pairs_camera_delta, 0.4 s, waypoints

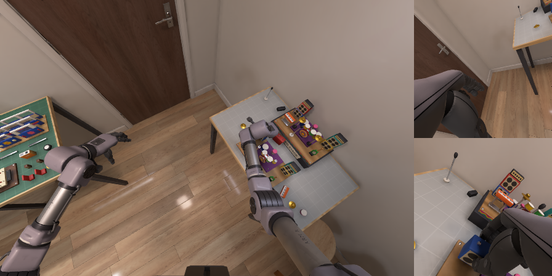R 321 -26 895, 0 36 93, 88 -45 18, 23, tips 14 27 124, 22 65 126, 5 66 125, -12 42 56, -28 39 51. L -392 55 705, 0 36 93, -38 86 -34, 96, tips 15 12 123, 26 -105 124, 5 -106 125, -16 -106 122, -40 -102 103. Base. Head 0 69. Camera 1707, 0 -36 -93

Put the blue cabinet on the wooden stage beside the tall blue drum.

R: position x=+0 y=+6 z=+14 rotation rx=+0.3 ry=-0.1 rz=-0.1 grip=-15 thumb thumb_x=+3 thumb_y=+14 thumb_z=-4 index index_x=-1 index_y=-9 index_z=-3 middle middle_x=+0 middle_y=-6 middle_z=-2 ring ring_x=+0 ring_y=+1 ring_z=+0 little little_x=+0 little_y=+1 little_z=+0 | L: position x=+0 y=+0 z=+0 thumb thumb_x=+0 thumb_y=+0 thumb_z=+0 index index_x=+0 index_y=+0 index_z=+0 middle middle_x=+0 middle_y=+0 middle_z=+0 | base forward=+0 left=+0 turn_left=+0.0
